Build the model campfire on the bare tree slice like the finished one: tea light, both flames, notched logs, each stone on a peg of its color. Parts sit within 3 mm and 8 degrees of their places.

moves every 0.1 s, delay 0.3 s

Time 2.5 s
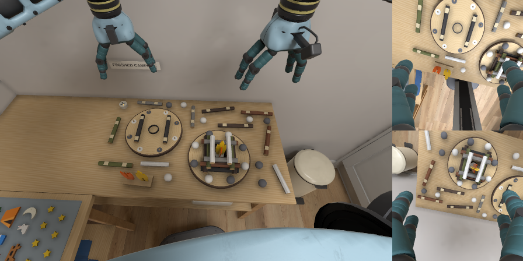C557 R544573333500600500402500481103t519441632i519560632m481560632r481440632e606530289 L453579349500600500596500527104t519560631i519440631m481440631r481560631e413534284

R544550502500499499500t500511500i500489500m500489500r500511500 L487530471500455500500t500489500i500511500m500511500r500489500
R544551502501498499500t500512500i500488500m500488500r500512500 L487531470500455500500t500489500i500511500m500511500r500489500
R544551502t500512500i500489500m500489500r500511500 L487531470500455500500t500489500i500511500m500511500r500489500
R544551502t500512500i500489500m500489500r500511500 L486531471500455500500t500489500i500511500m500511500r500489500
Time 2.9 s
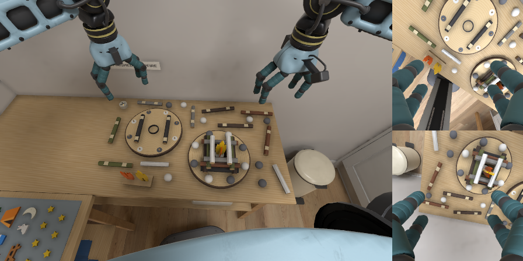C557 R557589334499600499402499480076t519455631i519547631m481547631r481453631e614539282 L449589340500600501572500569076t519545631i519453631m481453631r481547631e403537279

R544551502500499499500t500512500i500488500m500488500r500512500 L487531471499455499500t500490500i500511500m500511500r500489500e480508484
R544551502t500505500i500488500m500488500r500512500 L487531471499455499500t500495500i500505500m500505500r500495500e481506483
R544551503500498500500t500505500i500495500m500495500r500505500 L487531471499455500500t500497500i500505500m500505500r500495500e482508483
R544552503t500503500i500494500m500494500r500506500 L486531471499455500500t500497499i500505499m500505499r500495499e483509483
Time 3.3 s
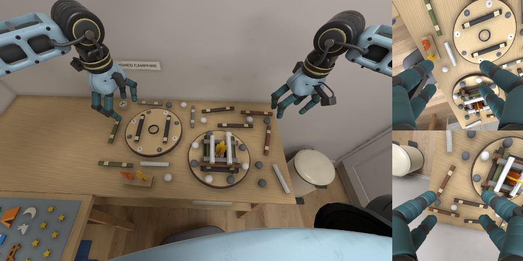C557 R573607335500600500402500478049t519469631i519534631m481534631r481466631e619547274 L445600330500600501527499596051t519532631i519465632m481465632r481535631e394540273

R543552503t500507499i500491498m500491498r500509498 L486531471500455500500t500492498i500512497m500512497r500488497
R540554502501499499500t500501499i500498499m500498499r500502499 L487530471500455500500t500499500i500502500m500502500r500498500
R537556502t500500499i500499500m500499500r500501500 L487531471500455500500t500502500
R532558502t500498501 L487531471499455500500t500504501i500496501m500496501r500504501
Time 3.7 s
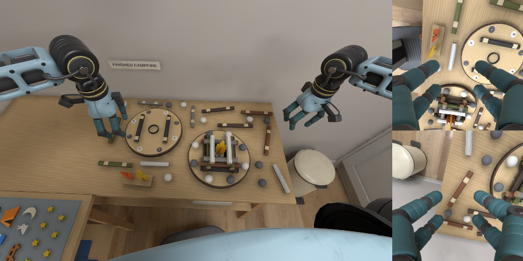C557 R588626337499600499403499476034t519475631i519526631m481526631r481474631e620550270 L441611321500600500473500596039t519527631i519472631m481472631r481528631e388543266

R525557502501499499500 L487531472499455500500
R516548501 L487531472500455500500
R508536501 L487529473500458500500
R503521500 L489524477500465500500
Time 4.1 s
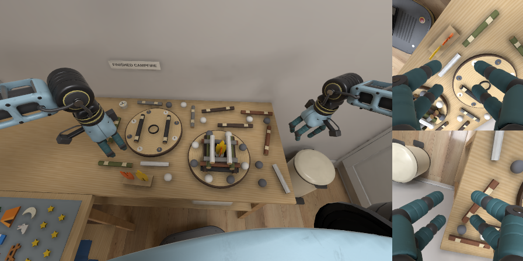C557 R600646338500600499403499475034t519475631i519525631m481525631r481475631e619553274 L436622311500600500427500569041t519529631i519472631m481472631r481529631e383547260

L492517482500474499500
L495509490500485500500e497501495
R499499499501500500500 L498504495500493500500
hold
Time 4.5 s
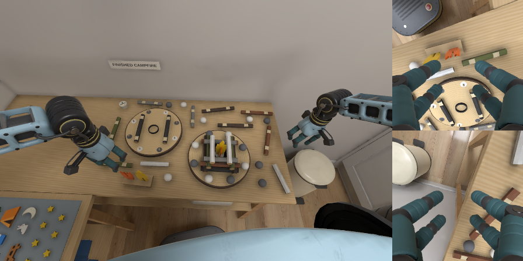C557 R602656338500600499403500475034t519474632i519525631m481525631r481475631e617555278 L433631303500600500405500531042t519529631i519471631m481471631r481529631e379551254

L500500499
hold
hold
hold
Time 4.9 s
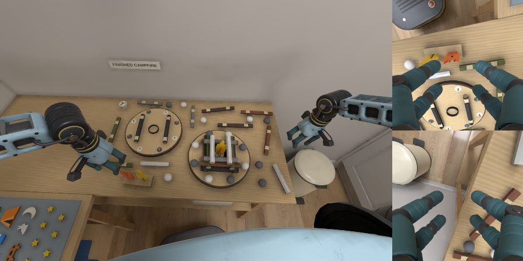C557 R602656338500600500403500475034t519474632i519525631m481525631r481475631e617555278 L432632302500600500403500525042t519529631i519471631m481471631r481529631e379551254

L499499498
R499498499
hold
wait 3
B505503498
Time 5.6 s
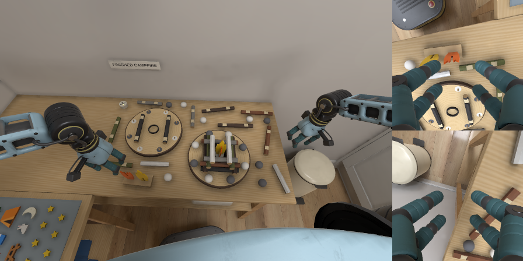C557 R602655338500600500403500475034t519474632i519525631m481525631r481475631e617555278 L432632302500600500403500525042t519529631i519471631m481471631r481529631e379551253

B513507493
B523513488
B533517484
B541522480
R498500501 B547525477
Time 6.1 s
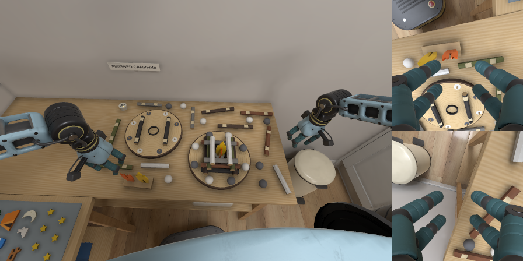C557 R601655339500600500403500475034t519474632i519525631m481525631r481475631e616555280 L431631303499600500403499525042t519529631i519471631m481471631r481529631e378551255

B552527475
B555528473
B556529472
B556530472
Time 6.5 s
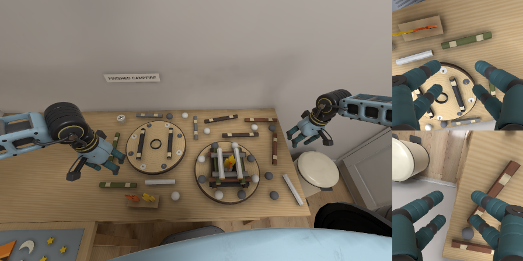C557 R602655338500600500403500475034t519474632i519525631m481525631r481475631e617555279 L432632303500600500403500525042t519529631i519471631m481471631r481529631e379551254

B554529473
B550526475
B544523478
B537520482
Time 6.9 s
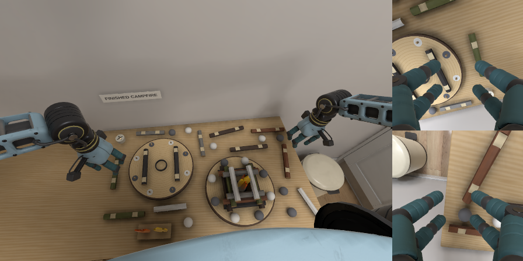C557 R602655338500600500403500475034t519474632i519525631m481525631r481475631e617555278 L432632302500600500403500525042t519529631i519471631m481471631r481529631e379551253

B529516486
B520510490
B510505495
hold
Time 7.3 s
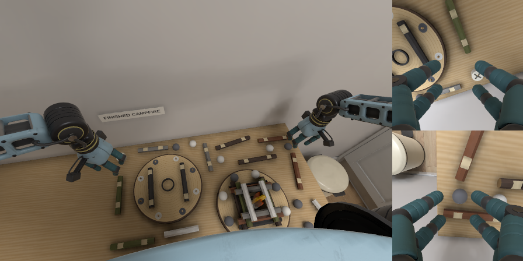C557 R602655337500600500403500475034t519474632i519525631m481525631r481475631e618554276 L432632301500600500403500525042t519529631i519471631m481471631r481529631e379551252

hold
hold
hold
hold
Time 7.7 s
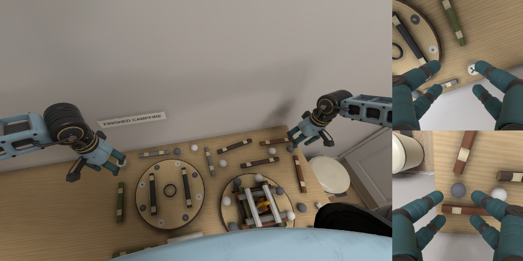C557 R602655338500600500403500475034t519474632i519525631m481525631r481475631e617555277 L432631302500600500403500525042t519529631i519471631m481471631r481529631e379551253

hold
hold
hold
R500509498 L496506505
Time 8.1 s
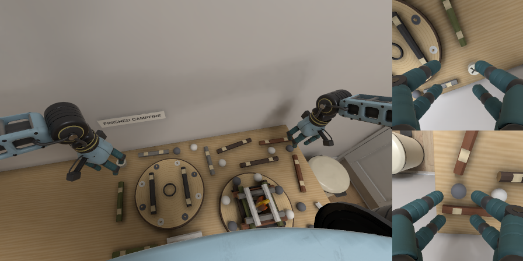C557 R602655338500600500403500475034t519474632i519525631m481525631r481475631e617555278 L432632302500600500403500525042t519529631i519471631m481471631r481529631e379551253

R499520499 L492515514501500500500
R498526500 L488527525
R498525500 L485536531502500500500
R499516499 L484543533
